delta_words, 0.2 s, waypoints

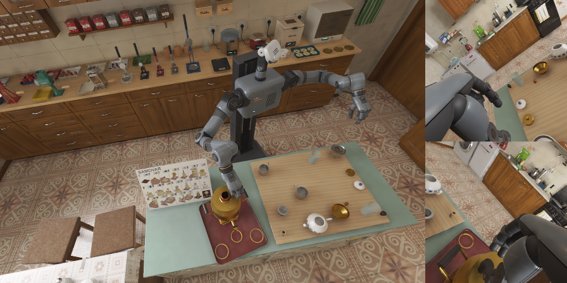R 42 934 392, 0 100 -4, 45 -3 -89, 28, tips 17 24 123, 26 69 125, 6 69 125, -13 40 66. L 761 892 784, 4 98 -17, -24 18 95, 24, tips 16 -19 124, 26 -74 125, 6 -44 75, -13 -40 67. Base. Camera 1238, -6 80 60, 100 8 0

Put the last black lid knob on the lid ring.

R right 1 up 26 away 1 close 1t500500500i500499500m500500500r500500500 L right 0 open 1t500500500i500500500m500500500r500500501 B500500500
